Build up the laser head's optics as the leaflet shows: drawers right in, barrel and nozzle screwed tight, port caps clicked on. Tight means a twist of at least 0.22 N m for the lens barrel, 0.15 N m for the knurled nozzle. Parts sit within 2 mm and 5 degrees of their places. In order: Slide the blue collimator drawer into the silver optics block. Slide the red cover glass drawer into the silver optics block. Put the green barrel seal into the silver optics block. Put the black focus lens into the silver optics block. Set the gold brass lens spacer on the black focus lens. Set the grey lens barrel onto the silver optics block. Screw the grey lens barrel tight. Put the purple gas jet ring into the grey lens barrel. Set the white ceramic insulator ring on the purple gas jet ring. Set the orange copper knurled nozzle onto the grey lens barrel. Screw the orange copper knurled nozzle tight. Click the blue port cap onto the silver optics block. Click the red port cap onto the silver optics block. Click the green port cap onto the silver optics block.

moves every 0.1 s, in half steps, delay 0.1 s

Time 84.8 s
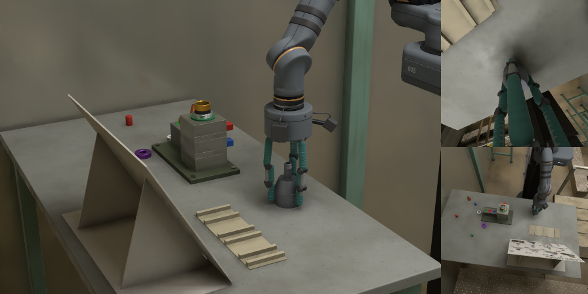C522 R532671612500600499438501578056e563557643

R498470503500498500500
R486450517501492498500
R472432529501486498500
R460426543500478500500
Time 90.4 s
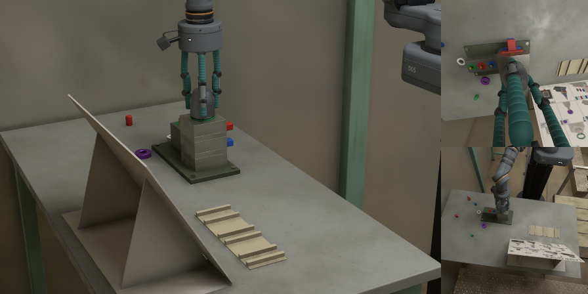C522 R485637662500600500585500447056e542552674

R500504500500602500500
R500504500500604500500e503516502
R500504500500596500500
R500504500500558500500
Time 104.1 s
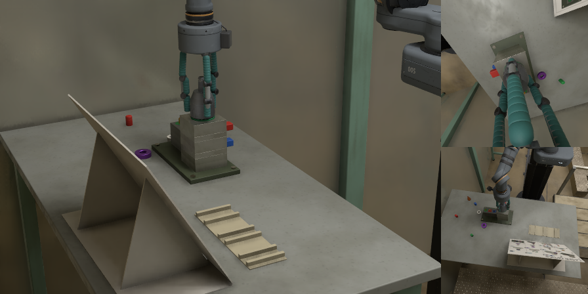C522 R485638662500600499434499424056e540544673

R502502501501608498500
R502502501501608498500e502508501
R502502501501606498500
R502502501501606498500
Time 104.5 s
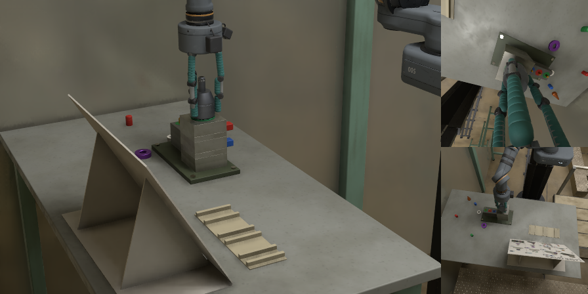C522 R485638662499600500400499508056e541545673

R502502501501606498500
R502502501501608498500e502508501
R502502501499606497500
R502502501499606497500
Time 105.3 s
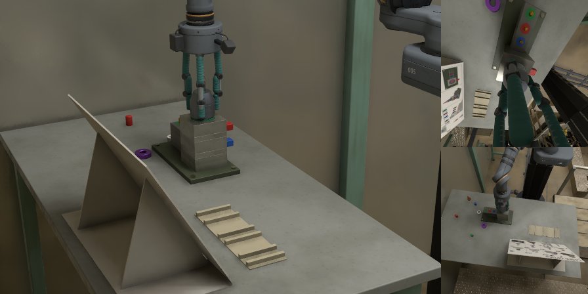C522 R485638662499600500515500599056e541547673

R502502501499608497500
R502502501498606499500
R500502500498608499500
R500502500498608499500e502512504
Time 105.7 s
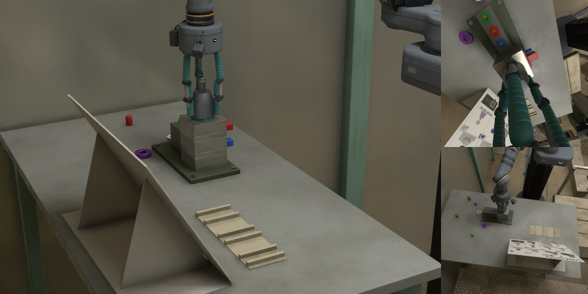C522 R485638662499600500583501556056e542548674

R500502500498606499500
R502502501498608499500
R502502501498608499500e499510504
R502502501498608499500
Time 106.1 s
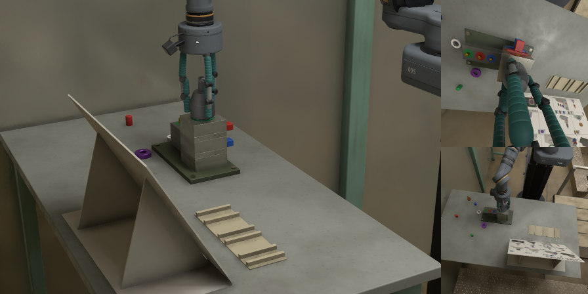C522 R485638662500600500597501478056e542550674

R502502501498606499500
R502502501498606499500e499514504
R502502501500608500500
R502502501500602500500
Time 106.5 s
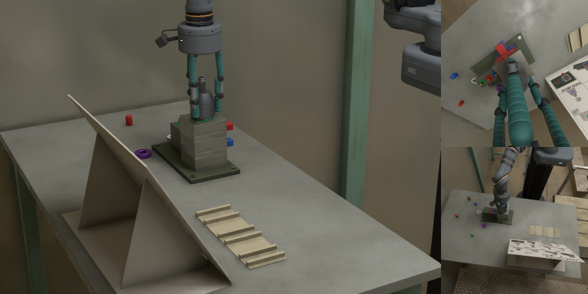C522 R485638662500600500550500413056e542552674

R502502501500560500500
R502500501500520500500
hold
hold
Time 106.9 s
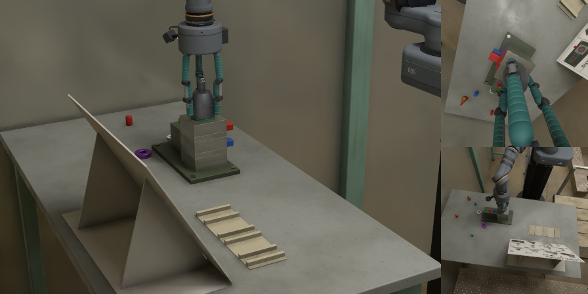C522 R485638662500600500514500401056e542554674

R502500501500500500512
hold
R500500500
hold
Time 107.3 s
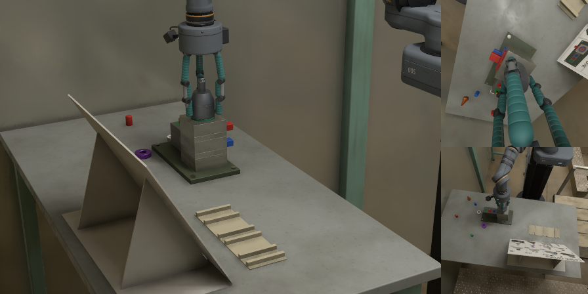C522 R486638662500600500514500401067e543554675

R498500499500474500500
R500500500500430500500e500500500
R500500500500402500500
R500500500499394502500
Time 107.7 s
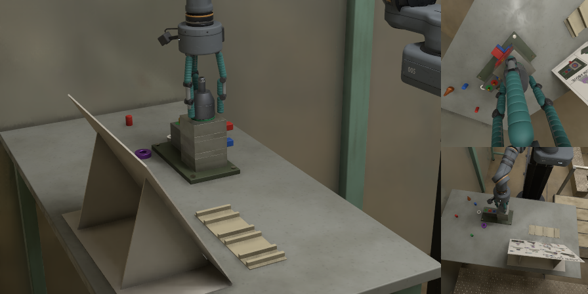C522 R486638662500600500538500407068e542553674

R500500500499392502500
R500500500500394500500
R498500499500394500500
R498500499500394500500e498498499
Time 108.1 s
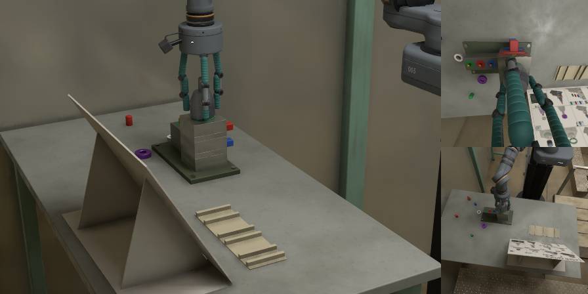C522 R486638662500600500597500474068e542551674

R500500500500394500500
R502500501500392500500
R500500500500394500500
R500500500500392500500
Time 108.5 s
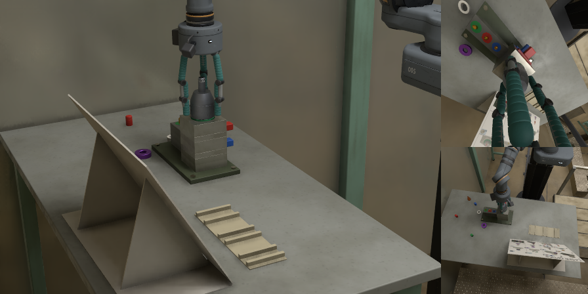C522 R486638662500600500585500553068e542549674

R500498500498394499500e497496501
R500500500498394499500
R499500502500392500500
R500500500500394500500
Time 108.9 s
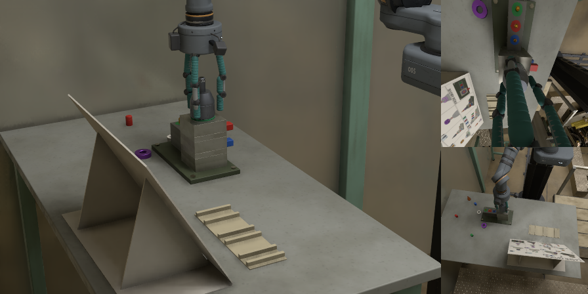C522 R485638662500600499519501598068e541548674

R500500500500394500500e498498499
R500500500500392500500
R502500501500394500500
R500500500500394500500
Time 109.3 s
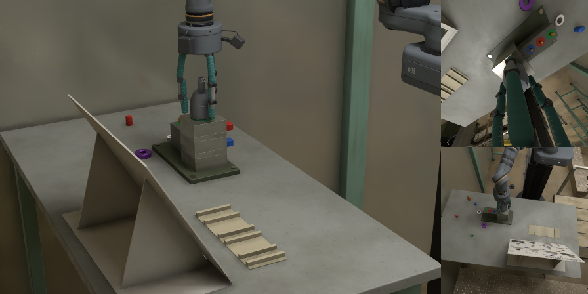C522 R485638662500600500449500586068e541547673

R500500500500392500500e500502500
R500500500500392500500
R500500500500394500500
R500500500500392500500
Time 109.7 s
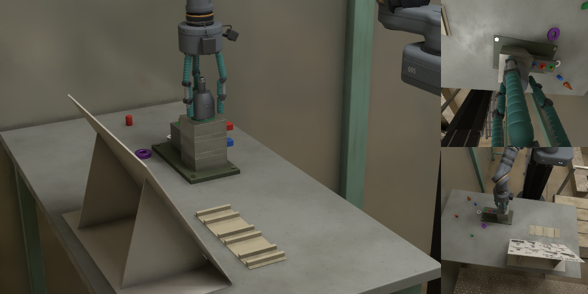C522 R486638663500600500401500512068e541546673

R500500500500416500500
R500500500500462500500
hold
hold
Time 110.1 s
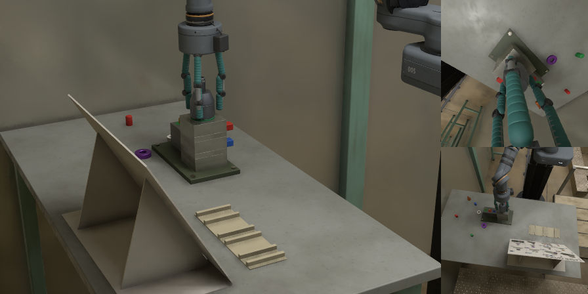C522 R485638662500600500407500464068e540544673

R500500500500506500460
R500500500500508500460
R500500500500508500460
R500500500500514500460
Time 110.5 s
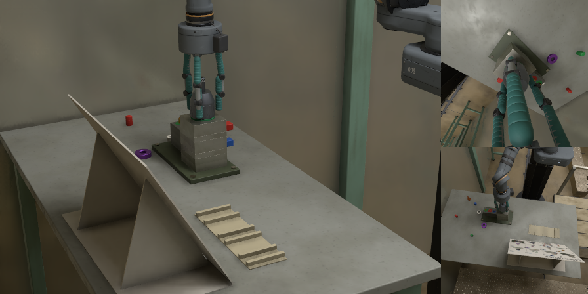C522 R486638662500600500405500467060e540544673

R500500500500544500460
R500500500500576500490e503506502
R500500500500592500490
R500500500500594500490
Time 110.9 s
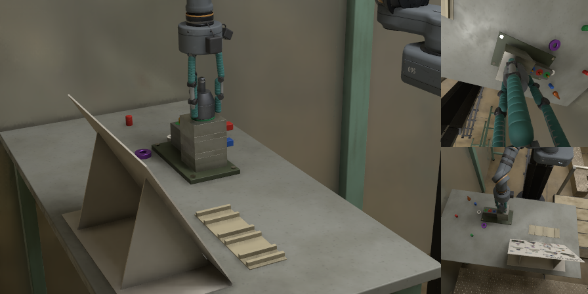C522 R485638662500600500400500508056e541545673

R500500500501594498500
R502500501501592498500e503510502
R502500501501592498500
R502500501501594498500
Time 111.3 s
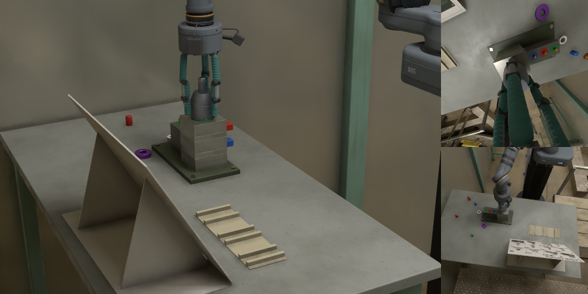C522 R485638662499600500430500571056e541546673

R502500501501594498500
R502500501501592498500
R502500501501594498500
R502500501501592498500e502510501
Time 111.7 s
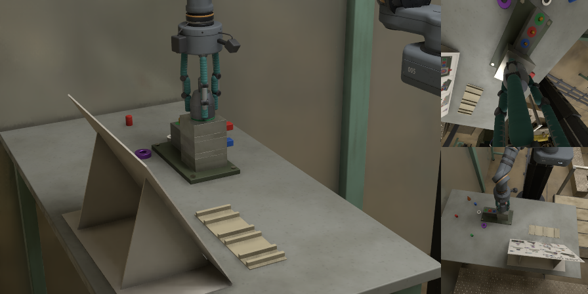C522 R485638662499600500485500599056e541547673

R502500501499576497500
R502500501498562499500
R502500501500556500500
R502500501501556498500
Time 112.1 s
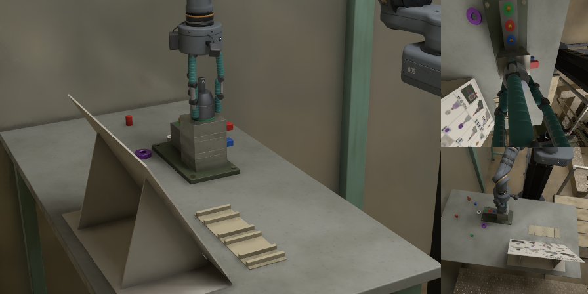C522 R485638662499600500549501587056e541548674

R502500501501556498500
R502500501500554500500
R502500501500534500500
hold
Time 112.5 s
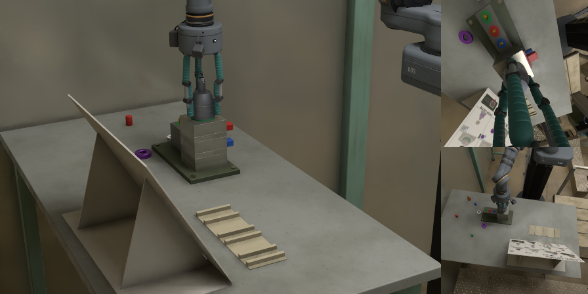C522 R485638662499600500576501565056e542548674

hold
R502500501501504498512
hold
R500500500500502500500
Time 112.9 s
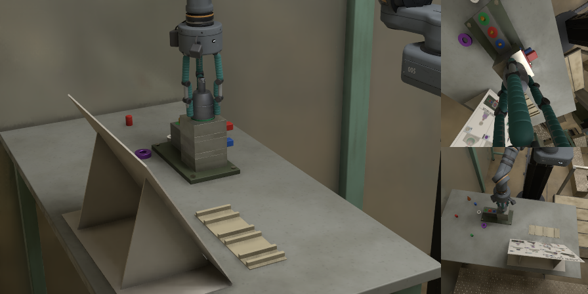C522 R486638662500600500580500561059e541548674

hold
R500498500
R500484500
R500462500e506490502
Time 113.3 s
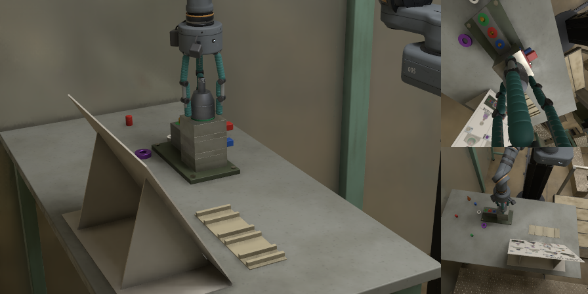C522 R486638662500600500580500560068e542548674

R500434500
R498412503
R487410508495500504500
R475422517491500511500
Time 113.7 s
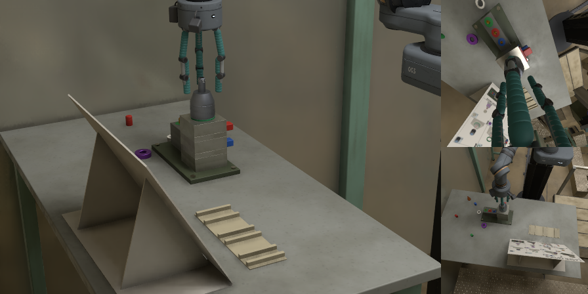C522 R485624663499600500580501560068e543542674

R462444530486502517500
R453470539483502522500
R446504543481502526500
R438532543479502529500
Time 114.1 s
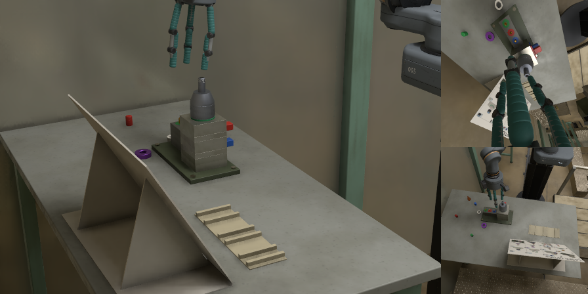C522 R476612670484598488579520558068e546538681

R437560542479502529500e511558560
R441578540479502529500
R447592534483502527500
R453596529485502523500
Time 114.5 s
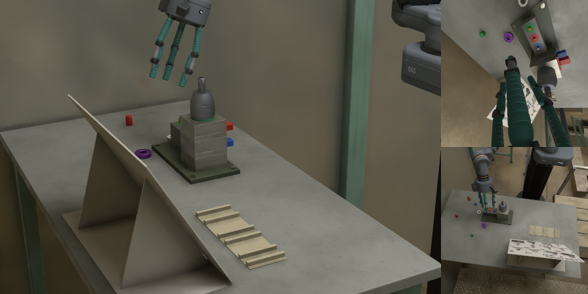C522 R465623678467591476574541554068e547549693

R457600522486500522500
R460604522488502518500
R461602515490502515500
R464598508491502513500
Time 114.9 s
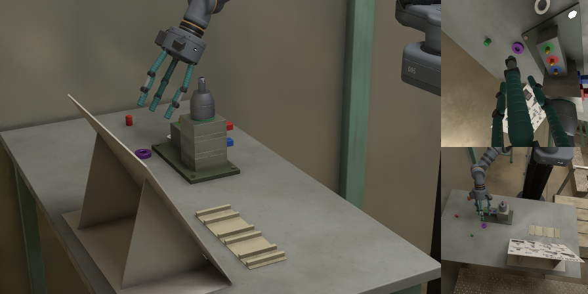C522 R455645683455583467567556548068e545567700

R474578500
R482550495498502506500
R492522495
R498508499
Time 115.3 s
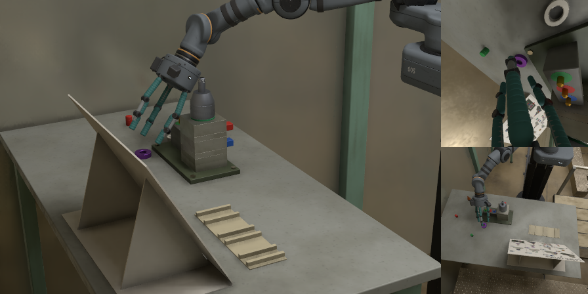C522 R449661683450579464564562545068e541583702

R500502500500500500500
hold
hold
R495510497500500500494
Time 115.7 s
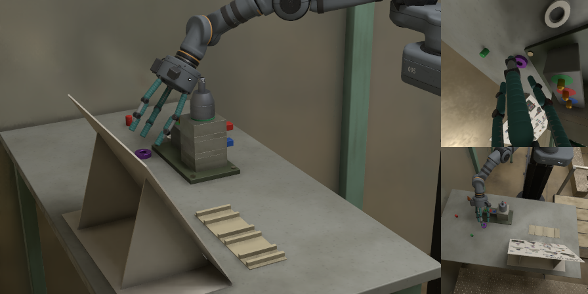C522 R449662684449578464564562545068e541584701

R492520495
R487528491
R485530490
R487526491
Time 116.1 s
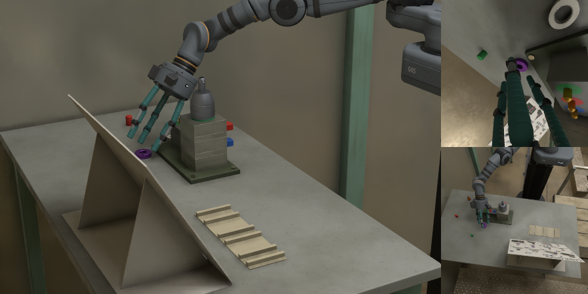C522 R446666682449578464564562545062e539587700

R490522493
R495512497
R498504499
hold
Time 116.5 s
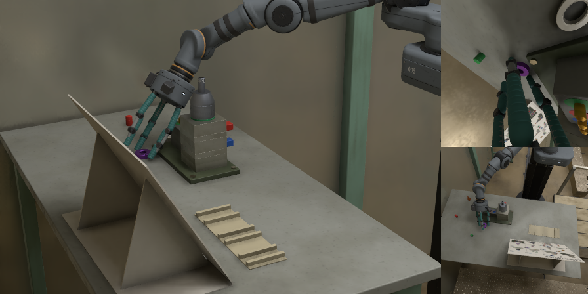C522 R445670681449578464564562545062e536591699

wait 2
R500502500500500500460
R500504500500500500460
R500502500500500500460
R498500499500500500460
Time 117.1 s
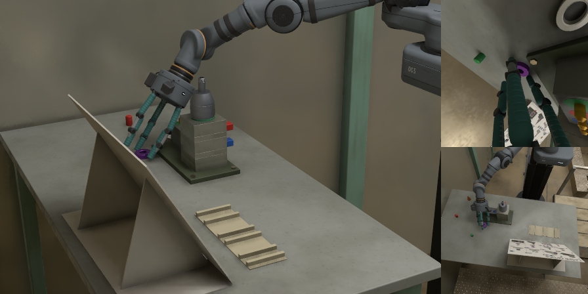C522 R445670681449578464564562545059e536591699

R498500499500500500460
R499500502500500500460
R500500500500500500460
R500496500500500500460
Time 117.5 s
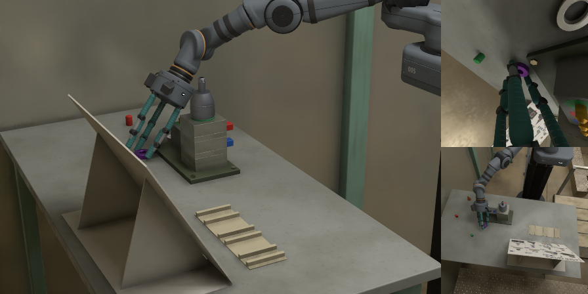C522 R444670681449578464564562545048e536591698

R500484500e506496502
R503466499500498500500
R512440493500494500500
R522418488500488500500
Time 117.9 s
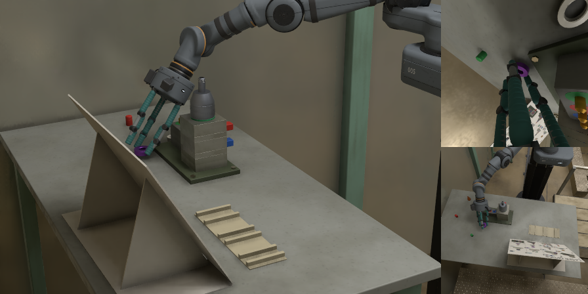C522 R444668681449578464564562545047e537589699

R531406485498482499500
R536404481498478499500
R540408478498476499500
R544408476499474497500
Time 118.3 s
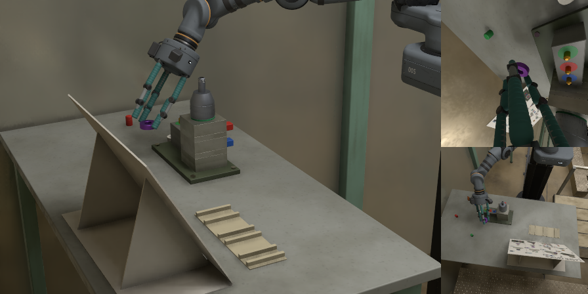C522 R450647678453578459558563552047e542575701

R547408476499470497500
R551412473499468497500e515450503
R553416473499468497500
R557416470498466499500
